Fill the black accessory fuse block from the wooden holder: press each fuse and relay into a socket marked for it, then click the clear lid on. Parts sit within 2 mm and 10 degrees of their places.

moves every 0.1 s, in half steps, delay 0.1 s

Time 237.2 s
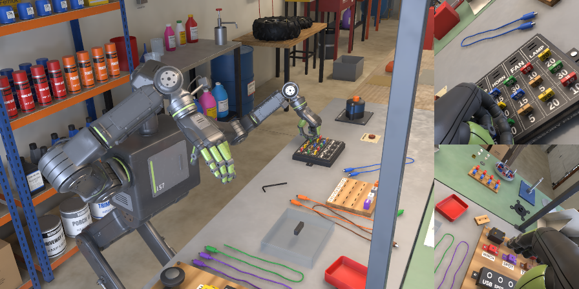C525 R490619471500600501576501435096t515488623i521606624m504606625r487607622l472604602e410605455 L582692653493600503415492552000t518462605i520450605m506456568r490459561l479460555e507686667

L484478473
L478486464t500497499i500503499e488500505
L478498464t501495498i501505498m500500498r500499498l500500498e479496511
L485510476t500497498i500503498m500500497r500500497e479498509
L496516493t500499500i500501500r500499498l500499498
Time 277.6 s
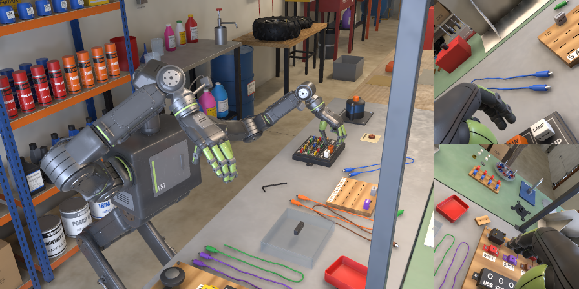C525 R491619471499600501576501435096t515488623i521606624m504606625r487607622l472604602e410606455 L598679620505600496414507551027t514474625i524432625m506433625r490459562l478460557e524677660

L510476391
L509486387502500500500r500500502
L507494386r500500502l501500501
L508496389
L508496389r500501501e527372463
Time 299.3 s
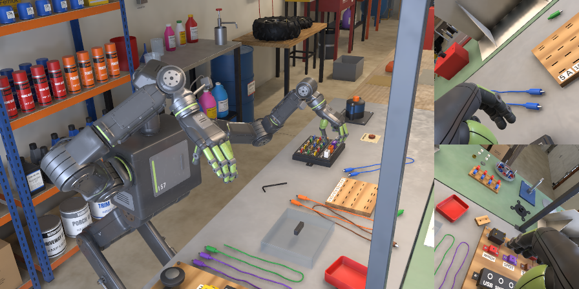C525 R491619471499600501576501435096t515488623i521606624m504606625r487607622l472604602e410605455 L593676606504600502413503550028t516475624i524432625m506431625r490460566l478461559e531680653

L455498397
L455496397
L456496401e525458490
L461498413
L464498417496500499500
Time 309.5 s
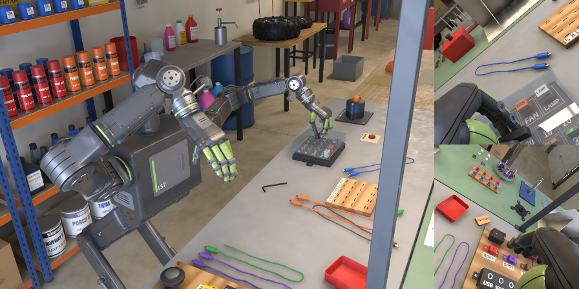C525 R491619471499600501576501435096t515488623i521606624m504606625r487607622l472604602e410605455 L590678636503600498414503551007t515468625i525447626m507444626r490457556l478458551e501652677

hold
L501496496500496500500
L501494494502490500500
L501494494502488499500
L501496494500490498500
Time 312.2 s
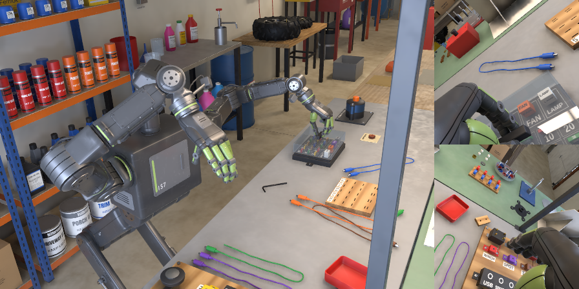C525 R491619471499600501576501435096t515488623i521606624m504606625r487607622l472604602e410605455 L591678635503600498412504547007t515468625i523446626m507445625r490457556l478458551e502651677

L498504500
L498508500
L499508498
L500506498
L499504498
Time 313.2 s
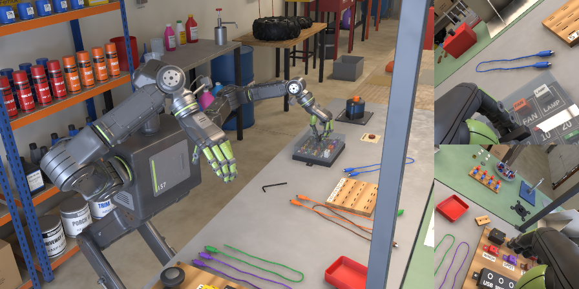C525 R490619471500600501576501435096t515488623i521606624m504606625r487607622l472604602e410605455 L591681635503600498412504547007t515467625i524447626m506445625r490457556l478458551e501651677

L501536504502500507500t504465484i497519492m498516491
L503536505
Ll500500499
hold
hold
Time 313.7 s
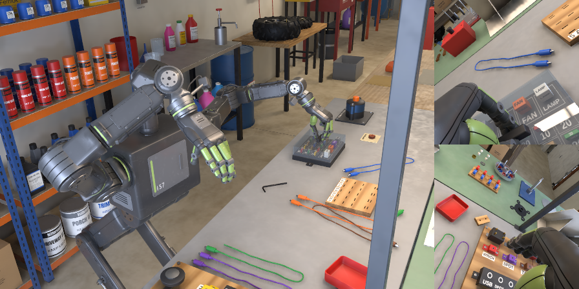C525 R490619470500600501576501435096t515488623i521606624m504606625r487607622l472604602e410605455 L591682636502600497412503547005t516466624i523446626m510446625r490457556l478458551e502651676

L500520500502502500500
L499508498502502499500t502474490i497515494m496512494
L499500498500500498500t501491497i499505498m498504498
L497496497t500501500i500499500m500499500e498508501
L499494498t500503500i500497500m501497500
L499490496t500504500i500495500m502496500
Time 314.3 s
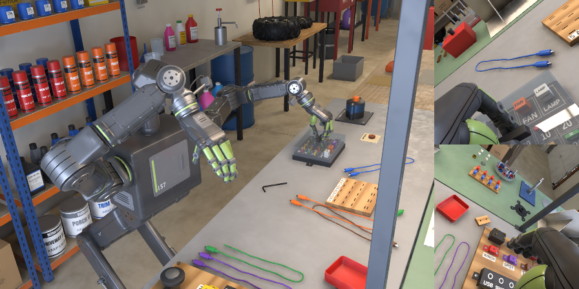C525 R491619471499600501576501435096t515488623i521606624m504606625r487607622l472604602e410605455 L591681635503600498412503547009t515469625i523445627m509444625r490457556l478458551e501652677

L497480497t500515499i501480498m502482499r500502503l501501504
L497466497t500521499i501478499m501478499r500501503l500501503
L497450497t500513500i501481499m498483500r500502506l501502506
L495436497i500491500l500501503
L489428493t500499500m497498500l500500503
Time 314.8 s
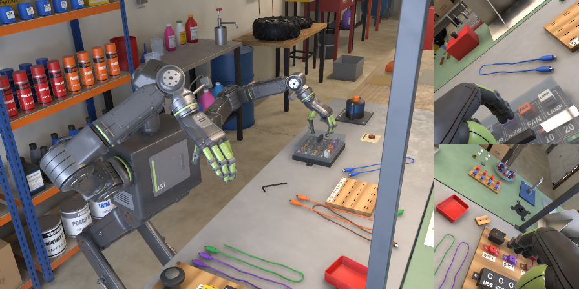C525 R490619471499600501576501435096t515488623i521606624m504606625r487607622l472604602e410605455 L590673635503600498412504547050t515487624i524422625m509422625r490459561l478460555e503651676

L480422489m498499500r500500502l500500502
L469428484m498500500r500500502
L461438482r500500502
L461456482r500500502l501500501
L467470484e500502500
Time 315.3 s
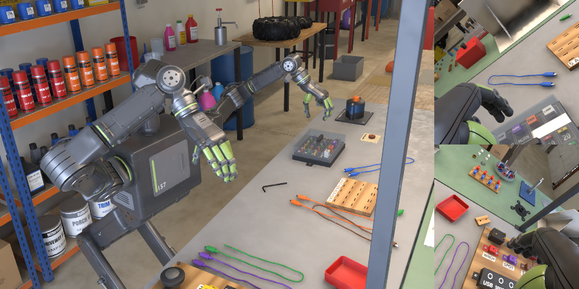C525 R490619471499600501576501435096t515488623i521606624m504606625r487607622l472604602e410605455 L583655632503600498412504547050t515486624i524421625m506421625r490459564l478460558e506649675

L480484489l501500501e498506501
Le500502500
hold
hold
hold
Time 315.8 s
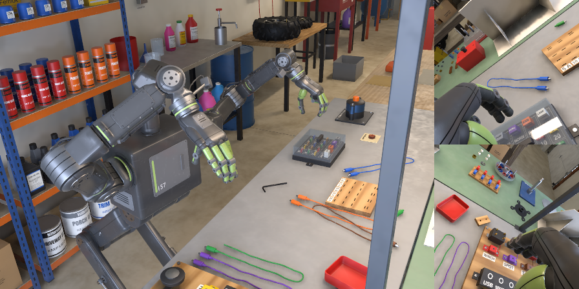C525 R491619471499600501576501435096t515488623i521606624m504606625r487607622l472604602e410606455 L580652630503600498412504547050t515486624i524421625m506421625r490459566l479461559e506649675

hold
hold
hold
hold
hold
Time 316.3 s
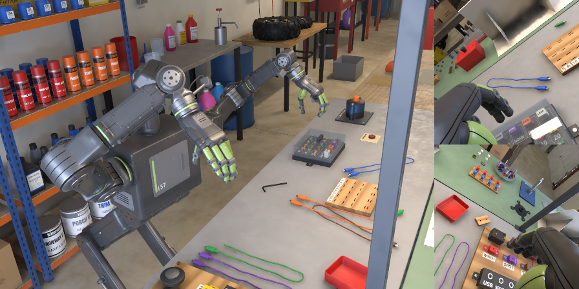C525 R491619471499600501576501435096t515488623i521606624m504606625r487607622l472604602e410606455 L580652630503600498412504547050t515486624i524421625m506421625r490459566l479461559e506649675

hold
hold
hold
hold
hold
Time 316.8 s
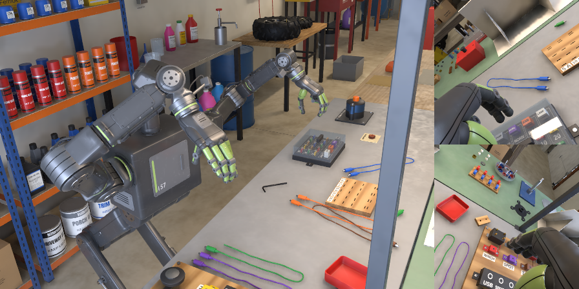C525 R491619471499600501576501435096t515488623i521606624m504606625r487607622l472604602e410606455 L580652630503600498412504547050t515486624i524421625m506421625r490459566l479461559e506649675

done
